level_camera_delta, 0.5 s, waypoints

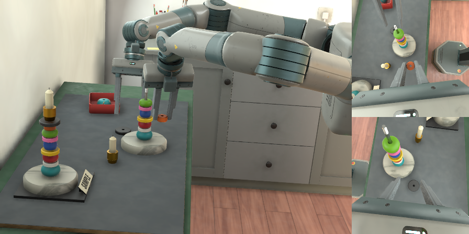R -109 655 1741, -3 92 -39, -100 1 9, 70. L -4 579 1536, -7 92 38, 98 0 19, 28. Camera 743, 2 36 93, 100 -6 0

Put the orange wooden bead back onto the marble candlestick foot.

R481526511500501501500 L459432592500500501494
